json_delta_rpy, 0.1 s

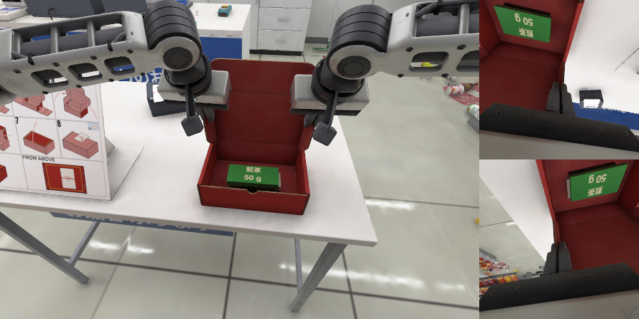R 519 -95 984, 49 2 -87, -4 100 -1, 2. L 519 117 984, 49 -2 -87, 4 100 0, 2. Base. Head 6 45. Camera 120 8 1261, 70 7 -71, 10 -99 0

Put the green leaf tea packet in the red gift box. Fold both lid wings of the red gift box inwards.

{"right": {"position": {"x": -3.9, "y": 1.1, "z": -3.9}, "rotation": {"roll": 0.5, "pitch": -2.7, "yaw": -2.2}, "grip": 0.00}, "left": {"position": {"x": -4.3, "y": -1.1, "z": -4.0}, "rotation": {"roll": -0.5, "pitch": -2.9, "yaw": 2.2}, "grip": 0.00}}
